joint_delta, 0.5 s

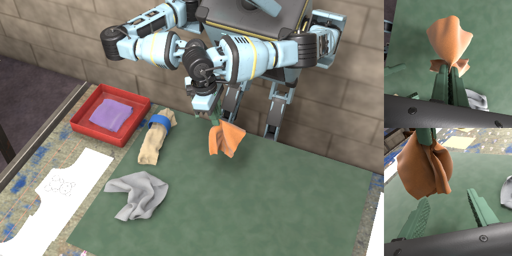R joints 116 30 -80 129 35 -71 72, 503 19 1079, 74 52 -43, 57 -82 -2, 59. L joints 149 2 -107 53 116 -109 141, 571 77 1142, -3 25 -97, 100 8 -1, 3. Torso joints 393. Base. Camera 1405 447 2158, -58 -31 -75, -44 90 -3

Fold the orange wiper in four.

R490474493468484507497496 L500500500500500500501497
